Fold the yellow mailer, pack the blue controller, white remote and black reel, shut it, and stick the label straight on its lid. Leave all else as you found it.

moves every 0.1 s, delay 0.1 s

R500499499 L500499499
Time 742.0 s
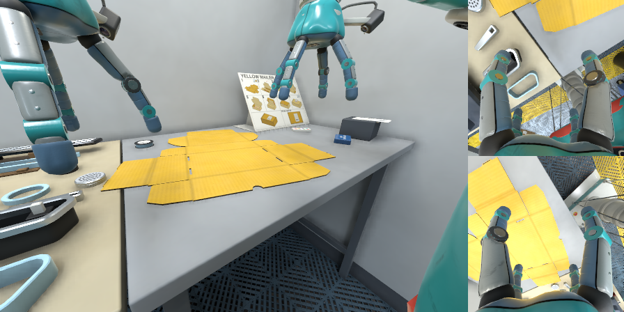C521 R529501333501600500425501434126t500427623i572500623m500572623r428500623e599465331 L457510287499600500576501565126t500573623i573500623m500427623r427500623e402470243 E459521

R501496499 L500496499
R501490499e502487498 L501490499e500487499
R501482499e502477497 L501482500e501475497
R500476499e501473498 L501476499e501469497
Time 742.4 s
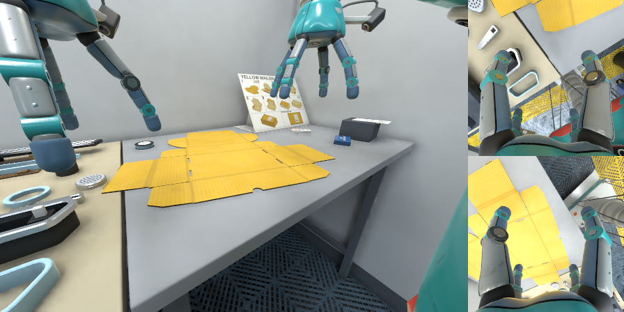C521 R529501333501600500425501434126t500427623i572500623m500572623r428500623e599464330 L457510287499600500576501565126t500573623i573500623m500427623r427500623e402468242 E459521

R500472499e500475499 L501473499e501469497
R500473500e500477499 L500473500e501471497
R501479500e500482499 L500478500e501477498
R501484500e501485500 L500484499e501483499
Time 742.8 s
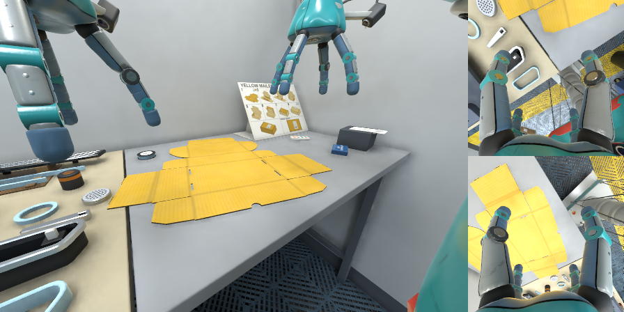C521 R528499333501600500425501434126t500427623i572500623m500572623r428500623e599463330 L456508287499600500576501565126t500573623i573500623m500427623r427500623e402465242 E459521

R500481499e500482500 L501481499e501480498
R500481499e500482500 L501481499e501479499
R500480499e500481500 L500481499e501478498
R500481500e500481500 L500481500e501478498
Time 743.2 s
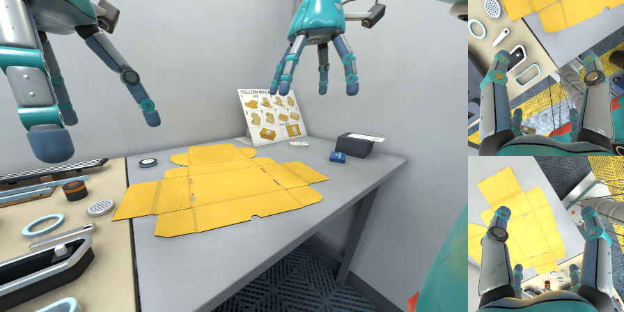C521 R528500333501600500425501434126t500427623i572500623m500572623r428500623e598464330 L456509287499600500576501565126t500573623i573500623m500427623r427500623e403465241 E459521

R500484500e501482499 L500484500e500480499
Re502487499 Le500487499
L501497499
hold
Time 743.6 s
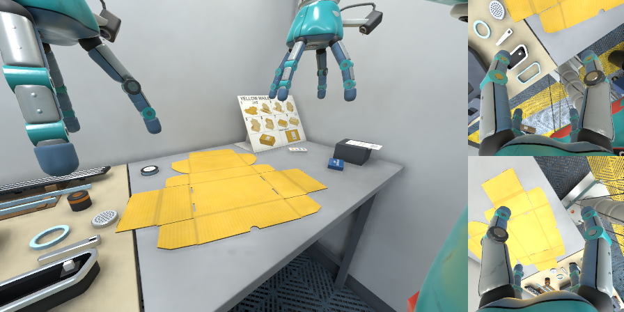C521 R528502333501600500425501434126t500427623i572500623m500572623r428500623e599463330 L456511287499600500576501566126t500573623i573500623m500427623r427500623e403464240 E459521

hold
L500498500
hold
B499500497
B498500491
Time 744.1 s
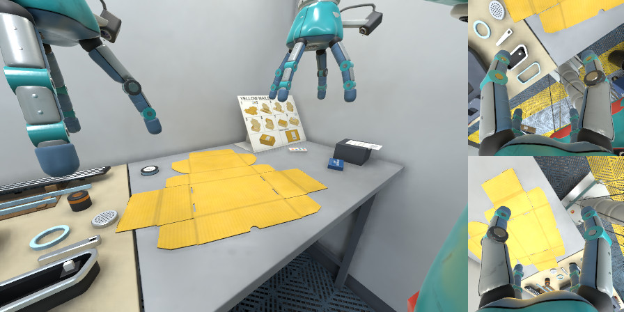C521 R528502333501600500425501434126t500427623i572500623m500572623r428500623e599463329 L456510288499600500576501565126t500573623i573500623m500427623r427500623e403463240 E459521

R501498499 B497500482
L502498498 B495500474
B493499467
R502499499 L502498499 B492498460
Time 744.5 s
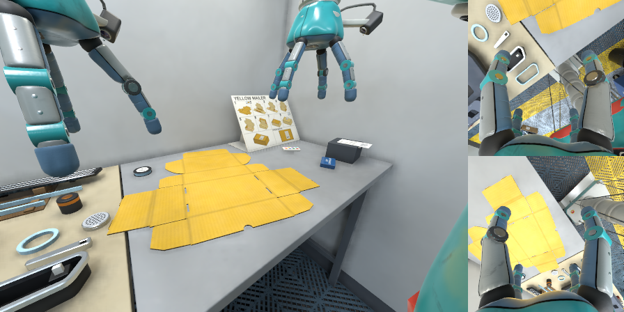C521 R528502333501600500425501434126t500427623i572500623m500572623r428500623e599463329 L456510287499600500576501565126t500573623i573500623m500427623r427500623e403463240 E459521

B491497452
R501499500 B489496445
B488495437
B487494428
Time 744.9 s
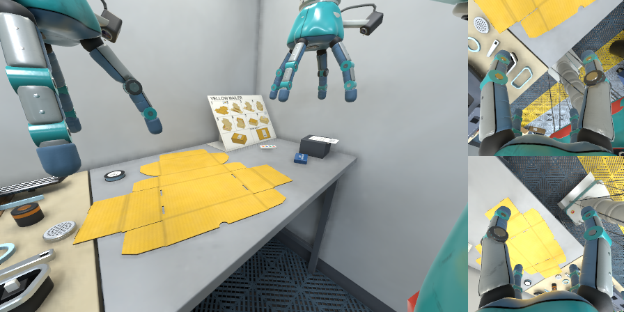C521 R529502333501600500425501434126t500427623i572500623m500572623r428500623e599463329 L457510288499600500576501565126t500573623i573500623m500427623r427500623e403463240 E459521

L501499500 B486492420
R501499500 L501499501 B485491413
B484489406
B483487400
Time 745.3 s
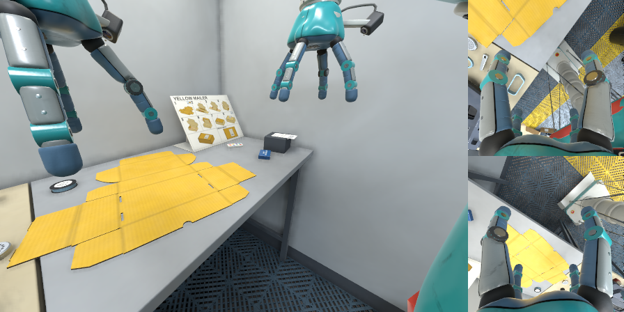C521 R529502333501600500425501434126t500427623i572500623m500572623r428500623e603462326 L457510288499600500576501565126t500573623i573500623m500427623r427500623e404463242 E459521

B483486393
L501499500500501500500 B484484389
R501499500 B485482387
R501499500500501500500 B486480386
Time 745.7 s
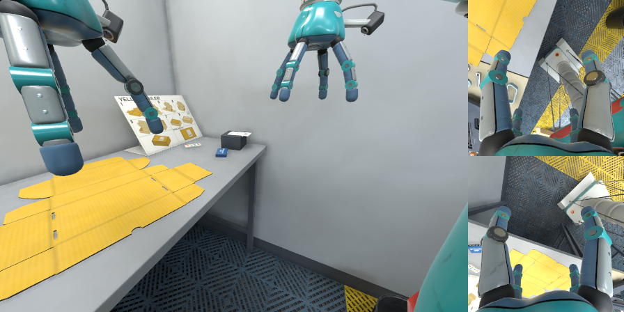C521 R529502333501600500425501434126t500427623i572500623m500572623r428500623e599462329 L457510288499600500576501565126t500573623i573500623m500427623r427500623e403463241 E459521

B486479386
B487477387
B487475390
B488473393
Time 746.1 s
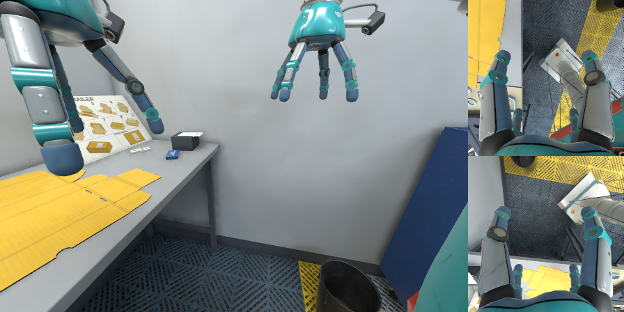C521 R529502333501600500424501435126t500427623i572500623m500572623r428500623e603462325 L457510288499600500576501565126t500573623i573500623m500427623r427500623e404463243 E459521

B488471396
B489469401
B489467405
B489466410
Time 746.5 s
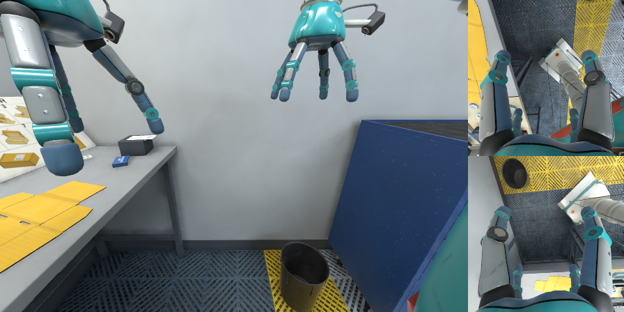C521 R529502333501600500424500435126t500427623i572500623m500572623r428500623e600462329 L457510288499600500576501565126t500573623i573500623m500427623r427500623e403463241 E459521

B490464418
B491462424
B492460434
R499499501500499500500 B493458448
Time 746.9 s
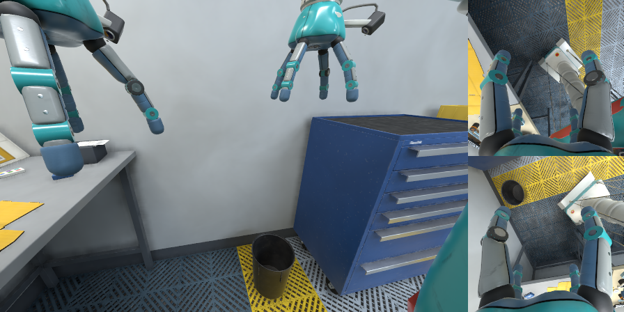C521 R529502333501600500424501435126t500427623i572500623m500572623r428500623e601462327 L457510288499600500576501565126t500573623i573500623m500427623r427500623e403463242 E459521

B494457457
L500499500500499500500 B495456469
R500499500 L500499500 B496454483
hold
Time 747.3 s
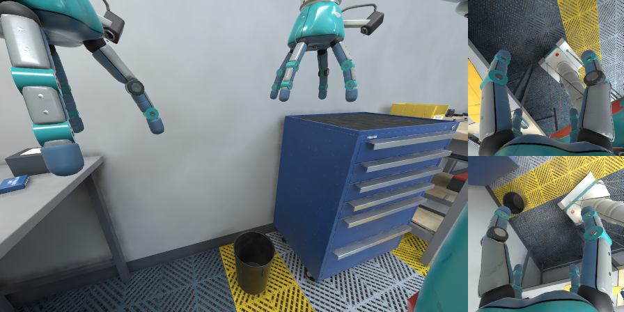C521 R529502334501600500425501434126t500427623i572500623m500572623r428500623e599462329 L457510288499600500576501565126t500573623i573500623m500427623r427500623e403463241 E459521

R500498499 L500498498 B503453496
B513452499
B524452506
R496501503 B533453505
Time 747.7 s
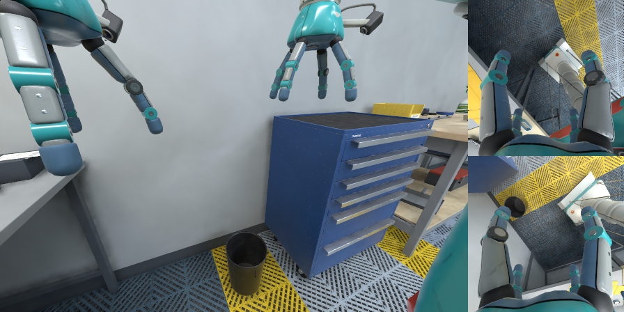C521 R529501334500600501425501434126t500427623i572500623m500572623r428500623e598463330 L457510288499600500576501565126t500573623i573500623m500427623r427500623e402463242 E459521

B542454501
B551454497
B557454494
B561454492
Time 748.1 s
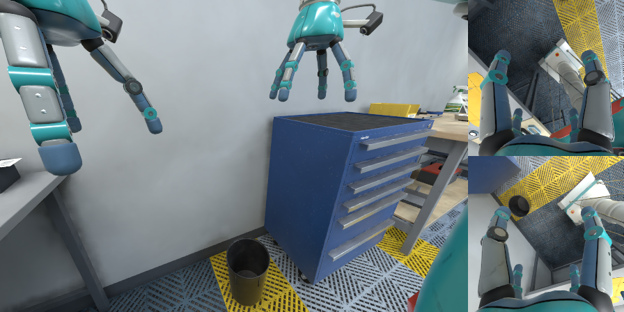C521 R529502333500600500425501434126t500427623i572500623m500572623r428500623e598463331 L457510288499600500576501565126t500573623i573500623m500427623r427500623e401463245 E459521

B565455491
B566455491
B564455492
B561455494
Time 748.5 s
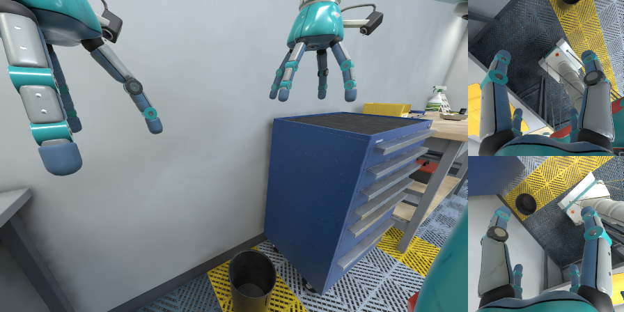C521 R529502333501600500425501434126t500427623i572500623m500572623r428500623e598463331 L457510288499600499576501565126t500573623i573500623m500427623r427500623e401463244 E459521

B556455496
B549454499
B541454503
B531454508
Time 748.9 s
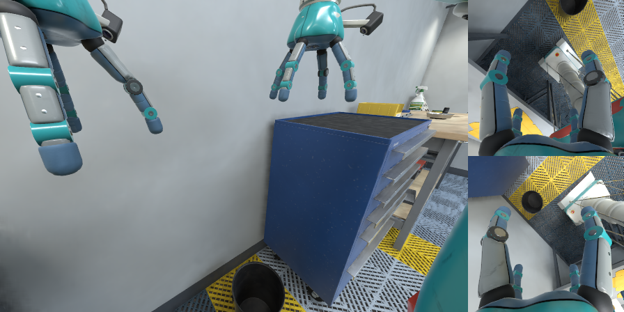C521 R529502333501600500425501434126t500427623i572500623m500572623r428500623e599463330 L457510288499600499576501565126t500573623i573500623m500427623r427500623e402463242 E459521

B520453513
B508453518
B500453524
R501498498 B496453525
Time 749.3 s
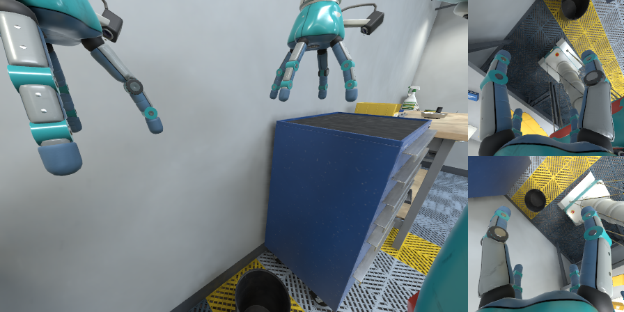C522 R529502333501600500425501434126t500427623i572500623m500572623r428500623e600462328 L457510288499600499576501565126t500573623i573500623m500427623r427500623e403463240 E459521

B495455520
B495456518
B495456525
R501498498 L501498498 B495457537
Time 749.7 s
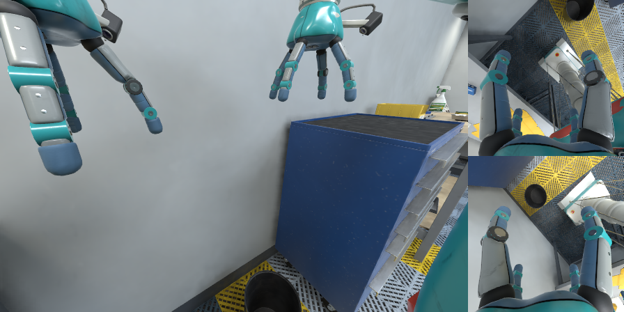C521 R529502334501600500425501434126t500427623i572500623m500572623r428500623e599463329 L457510288499600499576501565126t500573623i573500623m500427623r427500623e403463240 E459521

B495459539
B495460547
B495461558
R499499499 L499499499 B494464558
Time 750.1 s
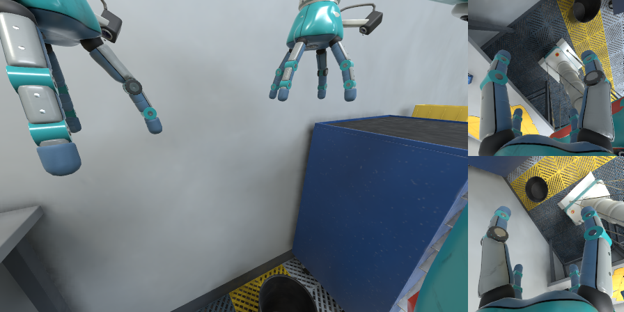C521 R528502333500600500425500434126t500427623i572500623m500572623r428500623e599463329 L456510288499600500576501565126t500573623i573500623m500427623r427500623e403463240 E459521

B494466559
L501499499 B495469563
R500499500 B496471569
B497473578
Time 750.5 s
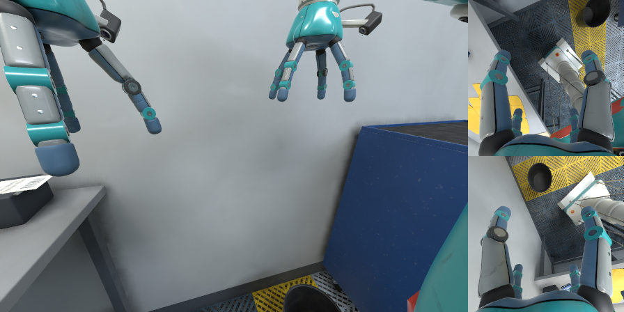C521 R528502333501600500425501434126t500427623i572500623m500572623r428500623e598463330 L456510288499600500576501565126t500573623i573500623m500427623r427500623e402463241 E459521

B497475582
L500499500 B498478584
B498481581
L500499499 B498484583
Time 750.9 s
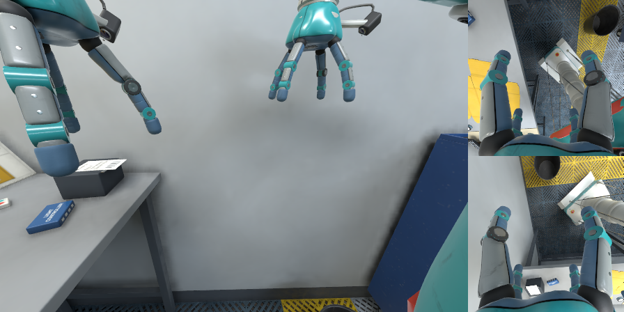C521 R528502334501600500425501434126t500427623i572500623m500572623r428500623e595463333 L456510288499600500576501565126t500573623i573500623m500427623r427500623e402463237 E459521

R499499499 B499486584
B500490580
B501492579
B501495579
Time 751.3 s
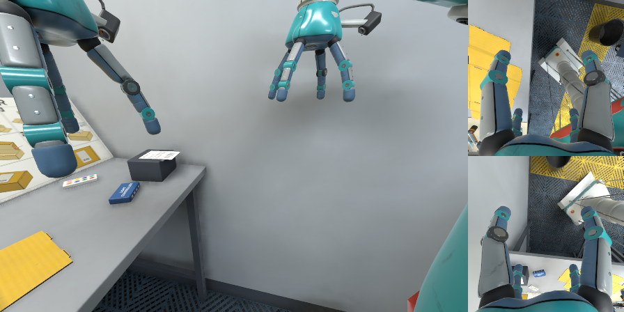C521 R528502333501600500425501434126t500427623i572500623m500572623r428500623e598464330 L456510287499600500576501565126t500573623i573500623m500427623r427500623e402463240 E459521

B502497576
B502499570
B503502565
B503504560
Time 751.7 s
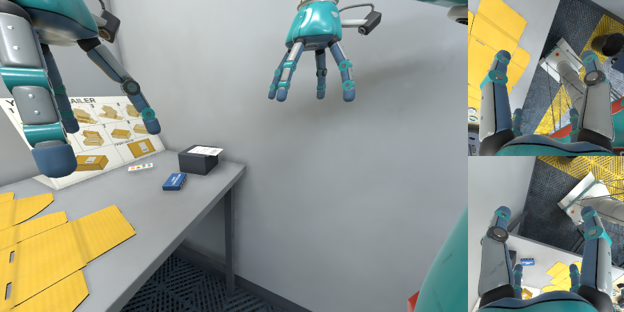C521 R528502333501600500425501434126t500427623i572500623m500572623r428500623e598464330 L456510287499600500576501565126t500573623i573500623m500427623r427500623e402463240 E459521

B503505554
B502507549
B502509540
R501499499 B502510532
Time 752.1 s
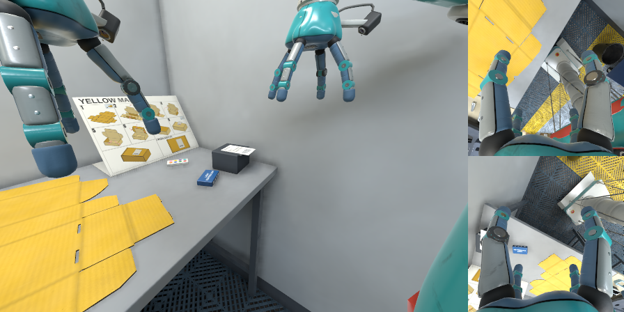C521 R528502333501600500425501434126t500427623i572500623m500572623r428500623e598464330 L456510287499600500576501565126t500573623i573500623m500427623r427500623e402463240 E459521

B501511525
B501512517
R503498499 L502498500 B500513510
hold
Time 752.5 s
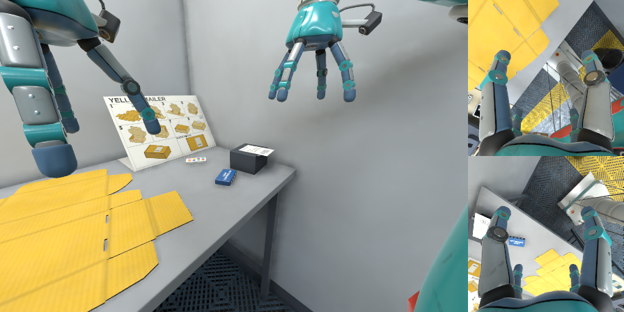C521 R528502333501600500425501434126t500427623i572500623m500572623r428500623e599463330 L456510287499600500576501565126t500573623i573500623m500427623r427500623e403463240 E459521

hold
hold
hold
B500500500 E505501
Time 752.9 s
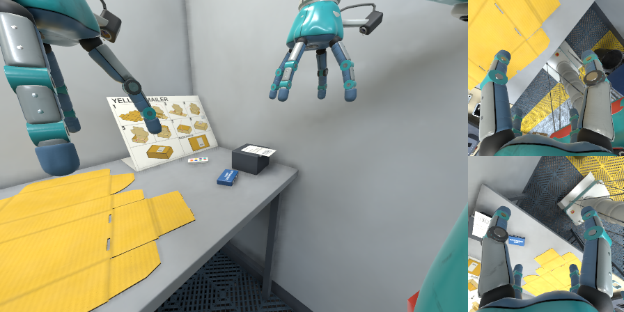C521 R528502333501600500425501434126t500427623i572500623m500572623r428500623e599463329 L456510288499600500576501565126t500573623i573500623m500427623r427500623e403463240 E459521

E526505
E558510
E591516
E613520
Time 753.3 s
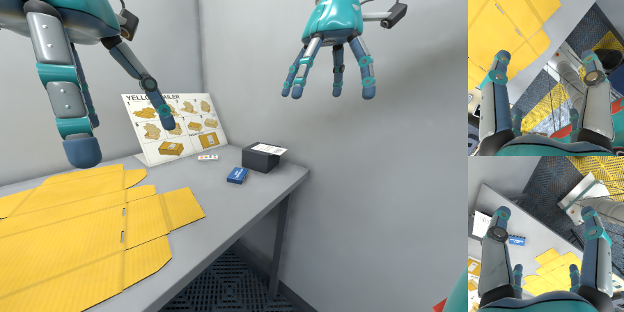C523 R543501328501600500416501445126t500427623i572500623m500572623r428500623e612462314 L465510292499600500584501554126t500573623i573500623m500427623r427500623e405463253 E467523

E618521
E605519
E576514
hold
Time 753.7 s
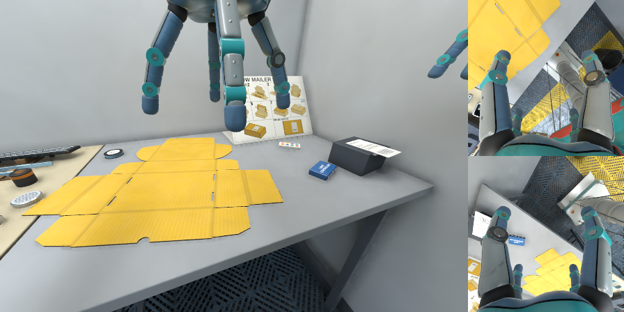C527 R580499298501600500401501485126t500427623i572500623m500572623r428500623e637461257 L494508299499600500599501514126t500573623i573500623m500427623r427500623e424461288 E492527

hold
hold
hold
hold
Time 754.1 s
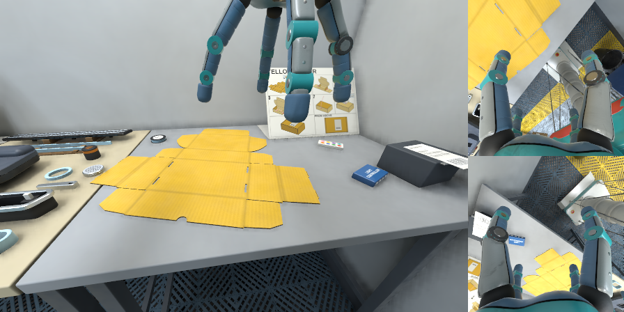C529 R589499285501600500400501500126t500427623i572500623m500572623r428500623e639460236 L505508298499600500600501500126t500573623i573500623m500427623r427500623e433460298 E500529

hold
hold
R488508519503491497500e494520532 L481506519503491496500
R475518539505481495500e486527556 L463513539507482492500
R466522551506477493500e478522561 L453517550508478491500
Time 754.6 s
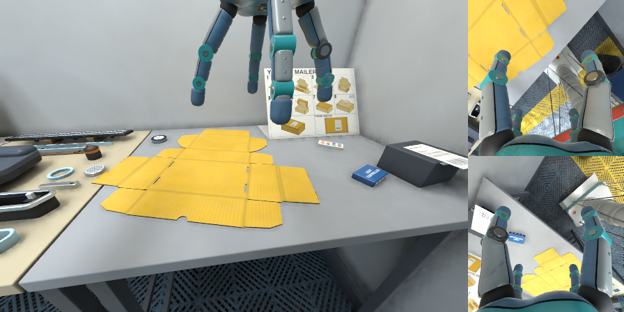C529 R586502291503600503400503491126t500427623i572500623m500572623r428500623e638464241 L499509304503600504600497508126t500573623i573500623m500427623r427500623e429461299 E500529

R468522550507478493500e475513552 L454516549508478491500
R471521546507478493500e474513546 L456515545508478491500
R471521545507478493500 L456514546508478491500
R469523547507477493500 L455517547508478491500
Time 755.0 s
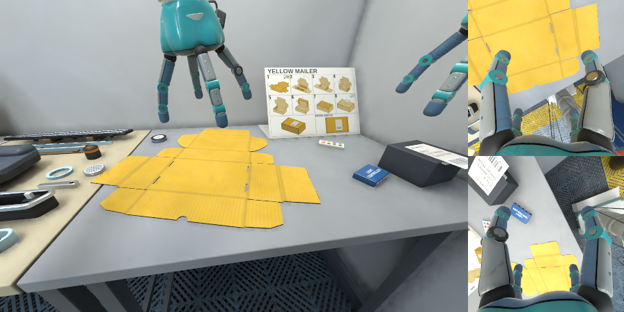C529 R573511312511599513410515460126t500427623i572500623m500572623r428500623e628470265 L480516325513597518590481539126t500573623i573500623m500427623r427500623e406467297 E500529

R470522549507477494500 L456516548508478491500
R471522548507478494500 L457516547508478491500
R471522546507478494500 L456515546508478491500
R471522547507478494500 L455515547509478491500
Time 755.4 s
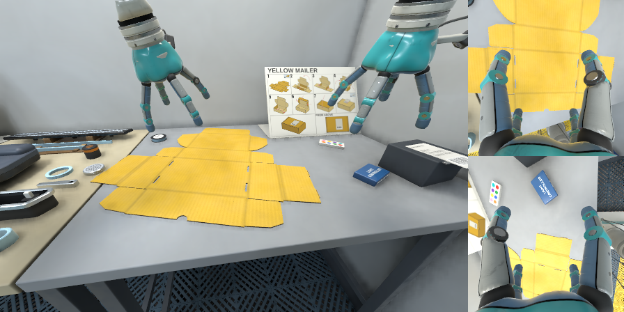C529 R560521333514596526430528434126t500427623i572500623m500572623r428500623e615478280 L461524346517592534570464562126t500573623i573500623m500427623r427500623e391474292 E500529

R471522548507478494500 L456516547509478491500
R471522547507478494500 L457516546508479491500
R472522547507477493500 L456515547508478491500
R472523548507477494500 L457516547508478491500
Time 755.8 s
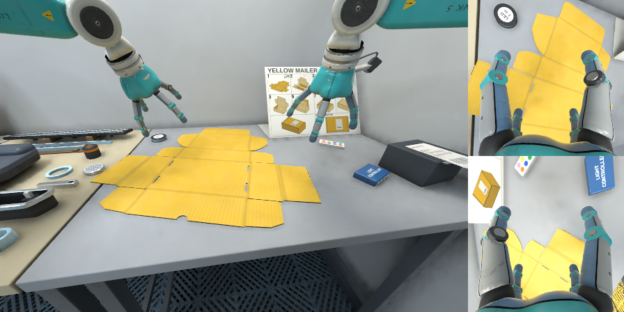C529 R547531354512592538458540418126t500427623i572500623m500572623r428500623e600483289 L442531367516585550541448575126t500573623i573500623m500427623r427500623e385481288 E500529

R473524547507479494500 L459517545508479491500
R479526538506483495500 L468520537507483493500
R486528528504488497500 L480524527505489495500
R494531518 L493529516503495498500
